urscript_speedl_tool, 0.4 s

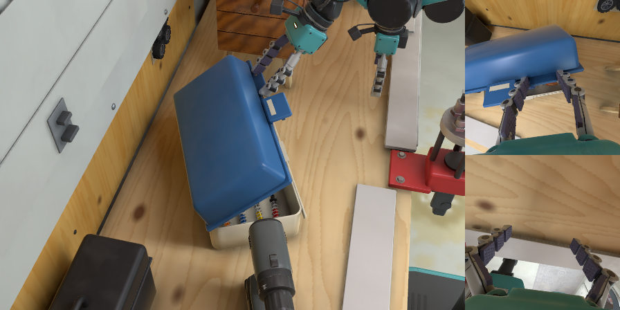R 356 942 1074, 0 100 0, 24 0 97, 116. L 55 777 895, -59 80 -12, -20 0 98, 60. Camera 1004, -1 75 66, 100 2 0

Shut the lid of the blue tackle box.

speedl(in_tool([0.001, 0.001, 0.000, 0.00, 0.00, 0.00]), a=5) # right
rq_move(0) # right
speedl(in_tool([-0.143, -0.001, 0.091, 0.02, -0.14, 0.00]), a=5) # left
rq_move(146) # left
